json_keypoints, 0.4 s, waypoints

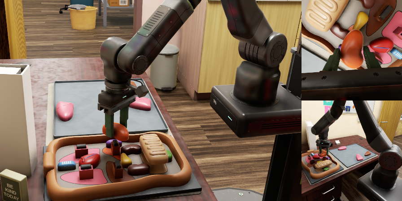R 572 151 853, 0 0 -100, 75 66 0, 51. Camera 750 1120 1401, -25 -87 -42, -97 25 5
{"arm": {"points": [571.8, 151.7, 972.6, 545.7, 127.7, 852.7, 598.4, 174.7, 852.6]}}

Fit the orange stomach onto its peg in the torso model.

{"arm": {"points": [571.0, 150.3, 950.3, 549.3, 130.6, 830.1, 594.6, 170.9, 830.6]}}
